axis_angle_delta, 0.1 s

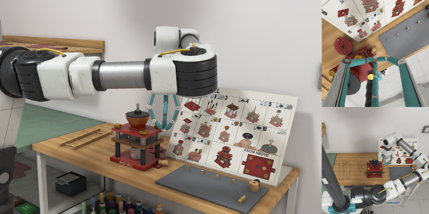R 425 -342 151, 0 0 -100, -90 -43 0, 11, tips 0 -12 199, 10 6 199, -10 5 198. Base. Camera -531 -906 471, 83 50 -22, 52 -85 2

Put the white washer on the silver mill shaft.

position: -0.1 4.7 5.2; rotation: 0.40 0.92 -0.06 0.3; gripper: 0.0; thumb: 0.0 0.8 -0.2; index: -1.1 -0.7 -0.4; middle: 1.0 -0.6 -0.4
